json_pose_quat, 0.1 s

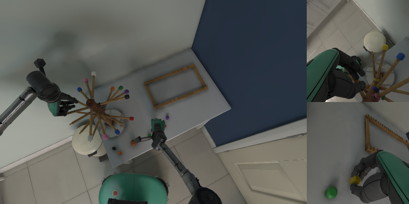R 510 -147 26, 0 0 -100, 99 12 0, 11, tips 15 35 123, 24 61 125, 6 60 125, -10 41 57, -22 41 51. L 523 194 371, 23 -44 -87, 39 -77 50, 8, tips 15 -36 125, 24 -58 126, 6 -58 125, -10 -40 66, -21 -39 60. Base. Camera 296 -165 1079, 34 3 -94, 7 -100 -1
{"right": {"position": [0.510, -0.147, 0.026], "rotation": [0.001, 0.662, 0.749, -0.002], "gripper": 0.011, "thumb": [0.015, 0.035, 0.123], "index": [0.024, 0.061, 0.125], "middle": [0.006, 0.060, 0.125], "ring": [-0.010, 0.041, 0.057], "little": [-0.022, 0.041, 0.051]}, "left": {"position": [0.523, 0.194, 0.371], "rotation": [0.251, 0.940, 0.224, 0.061], "gripper": 0.008, "thumb": [0.015, -0.036, 0.125], "index": [0.024, -0.058, 0.126], "middle": [0.006, -0.058, 0.125], "ring": [-0.010, -0.040, 0.066], "little": [-0.021, -0.039, 0.060]}, "base": [0.000, 0.000, 0.000]}

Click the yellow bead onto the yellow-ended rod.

{"right": {"position": [0.509, -0.147, 0.046], "gripper": 0.000, "thumb": [0.016, 0.047, 0.119], "index": [0.022, 0.054, 0.123], "middle": [0.006, 0.054, 0.123], "ring": [-0.011, 0.043, 0.056], "little": [-0.021, 0.041, 0.051]}, "left": {"position": [0.523, 0.194, 0.372], "rotation": [0.251, 0.940, 0.224, 0.062], "middle": [0.005, -0.058, 0.125], "little": [-0.021, -0.039, 0.059]}}
